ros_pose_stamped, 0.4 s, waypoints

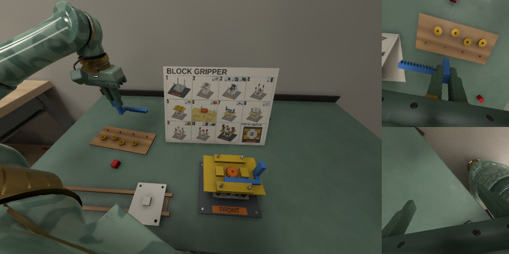R 387 -350 198, 1 0 -100, -100 5 -1, 110. L 387 445 185, 1 1 -100, -31 95 1, 11. Base. Head 29 46. Camera 185 39 445, 61 33 -72, 48 -88 0
right_pose: {position: {x: 0.3868, y: -0.3501, z: 0.1977}, orientation: {x: -0.689, y: 0.724, z: -0.002, w: 0.002}}
right_gripper: {position: 0.1100}
left_pose: {position: {x: 0.3865, y: 0.4446, z: 0.1850}, orientation: {x: -0.156, y: 0.988, z: 0.004, w: 0.006}}
left_gripper: {position: 0.0108}
base: {forward: 0.0000, left: 0.0000, turn_left: 0.000}
head: {pan: 0.499, tilt: 0.799}

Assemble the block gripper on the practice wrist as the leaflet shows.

right_pose: {position: {x: 0.3868, y: -0.3502, z: 0.1977}, orientation: {x: -0.689, y: 0.724, z: -0.002, w: 0.003}}
left_pose: {position: {x: 0.3737, y: 0.2965, z: 0.1951}, orientation: {x: -0.179, y: 0.984, z: 0.001, w: 0.002}}
left_gripper: {position: 0.0000}
base: {forward: 0.0001, left: 0.0001, turn_left: 0.000}
head: {pan: 0.498, tilt: 0.800}
